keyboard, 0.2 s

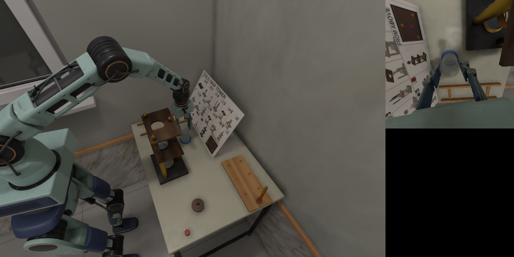R -76 767 689, 0 100 0, -83 0 -55, 52. Base. Camera 874, -3 74 67, 100 4 0

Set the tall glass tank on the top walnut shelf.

> r18 q2 x9
